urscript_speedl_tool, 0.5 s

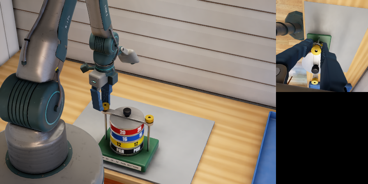R -96 996 1276, -1 100 0, 54 0 84, 28. Base. Camera 1203, 1 60 80, 100 -2 0

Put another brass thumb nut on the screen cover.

speedl(in_tool([-0.034, 0.006, 0.001, 0.00, 0.00, 1.94]), a=5)
rq_move(254)
set_base([0.000, 0.000, 0.000])
